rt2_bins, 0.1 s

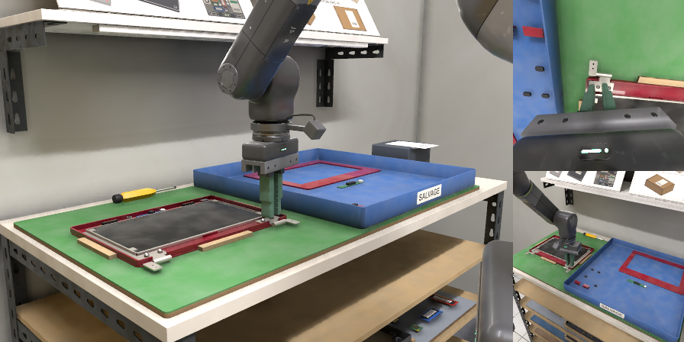R 506 -224 832, 0 0 -100, 15 99 0, 13. Base. Camera 179 532 1064, 42 -89 -20, -91 -42 0

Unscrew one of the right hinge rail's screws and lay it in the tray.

0 128 128 127 128 128 129 226 128 128 128
